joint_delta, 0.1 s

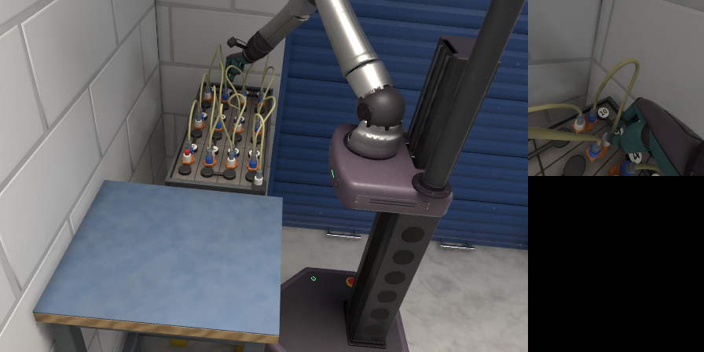R joints 56 54 -2 78 59 15 -44, 481 -517 71, 26 13 -96, 50 -86 2, 0, tips 16 39 125, 16 56 127, 6 44 67, -10 42 59, -21 40 54. Torso joints 717. Base. Camera 344 962 792, -2 -79 -61, -100 -5 9

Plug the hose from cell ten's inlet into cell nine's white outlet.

R484497476496488519526501t501520493i504479492m500500499r500501498l500501500 T499 B500500500
